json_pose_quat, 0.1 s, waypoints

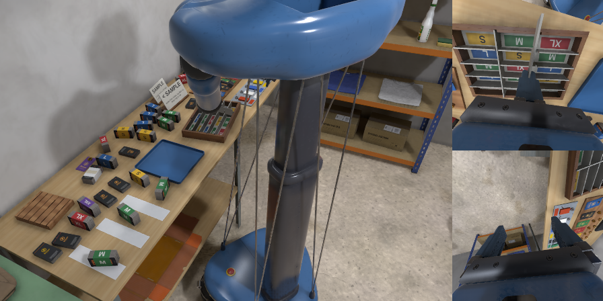R 396 -332 217, 30 -11 -95, 78 60 18, 94. L 557 -67 116, 0 0 -100, -58 82 0, 2. Base. Camera -751 612 1040, 67 -38 -63, -51 -86 -3
{"right": {"position": [0.396, -0.332, 0.217], "rotation": [0.161, 0.445, 0.881, 0.021], "gripper": 0.094}, "left": {"position": [0.557, -0.067, 0.116], "rotation": [0.001, -0.303, 0.953, 0.001], "gripper": 0.002}, "base": [0.000, 0.000, 0.000]}

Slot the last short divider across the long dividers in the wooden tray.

{"right": {"position": [0.395, -0.331, 0.217], "rotation": [0.162, 0.445, 0.881, 0.020]}, "left": {"position": [0.558, -0.066, 0.116], "rotation": [0.000, -0.302, 0.953, -0.002], "gripper": 0.000}, "base": [-0.005, -0.038, 0.112]}
